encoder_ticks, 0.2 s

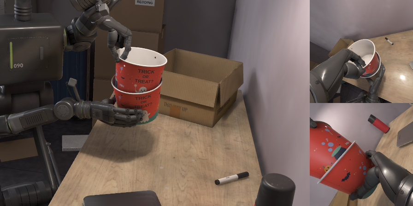R joints 46 -2 -49 87 -159 19 -74, 534 225 1005, 0 99 14, 100 0 -5, 96, tips 14 -25 116, 22 123 114, 4 121 117, -12 117 116, -28 112 96. L joints 139 5 -124 57 -74 115 -59, 552 162 1172, 5 4 -100, -2 -100 -4, 0, tips 15 -41 123, 25 -51 125, 7 -50 125, -10 -43 56, -22 -41 51. Torso joints 231. Camera 1668 -411 1556, -78 50 -39, 51 86 9
2567,2025,1486,3038,238,2262,1207,96,14,-25,116,22,123,114,4,121,117,-12,117,116,-28,112,96,3630,2102,637,2692,1201,3358,1375,0,15,-41,123,25,-51,125,7,-50,125,-10,-43,56,-22,-41,51,231

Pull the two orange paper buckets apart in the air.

2570,2026,1486,3040,240,2264,1207,96,14,-26,115,22,123,114,4,121,116,-12,117,115,-28,112,96,3631,2104,638,2692,1203,3357,1376,0,19,-72,107,20,-38,119,5,-35,116,-11,-43,56,-22,-41,51,231
